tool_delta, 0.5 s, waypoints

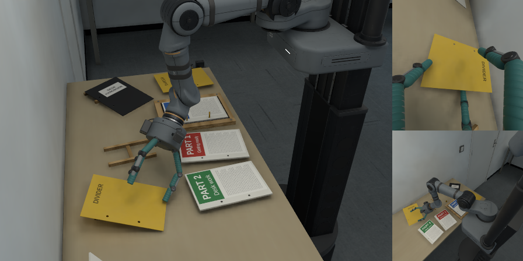R -149 771 814, -39 58 -71, -26 -82 -52, 126. Base. Camera 814, 0 58 82, 100 0 0

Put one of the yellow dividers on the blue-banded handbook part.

R499505494469512498497
